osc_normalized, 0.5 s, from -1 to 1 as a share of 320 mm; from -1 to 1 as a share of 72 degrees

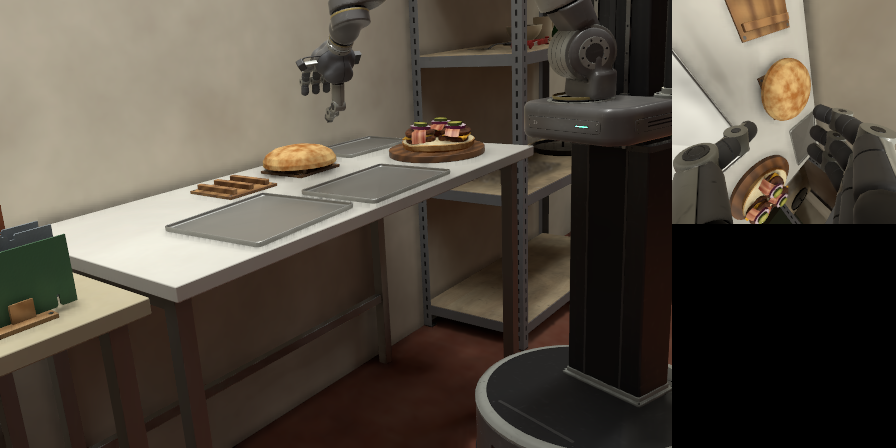R 465 -468 1059, -8 -66 -75, -8 -74 67, 72, tips 0 -49 176, 30 46 178, 0 46 178, -30 46 178. Base. Camera 1383 1096 1252, -49 -83 -28, -85 53 -8

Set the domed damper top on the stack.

[0.001, -0.152, -0.149, -0.034, 0.004, -0.083, 0.06, 0.000, 0.000, 0.000, 0.000, 0.000, 0.000, 0.000, 0.000, 0.000, 0.000, 0.000, 0.000, 0.000, 0.000, 0.000]
